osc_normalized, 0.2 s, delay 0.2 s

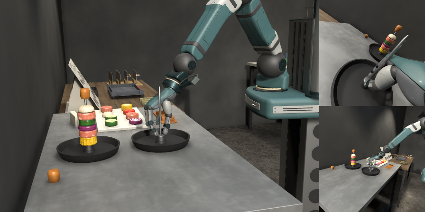R 525 379 890, -7 23 -97, 95 32 0, 4, tips 15 32 124, 16 60 126, 6 43 74. Base. Camera 536 1433 1200, -1 -98 -21, -100 2 -3

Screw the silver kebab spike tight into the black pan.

[0.002, 0.002, -0.036, 0.000, 0.000, 0.000, 1.00, -0.001, 0.031, -0.009, 0.003, -0.027, -0.003, 0.000, 0.000, 0.000, 0.000, 0.000, 0.000]
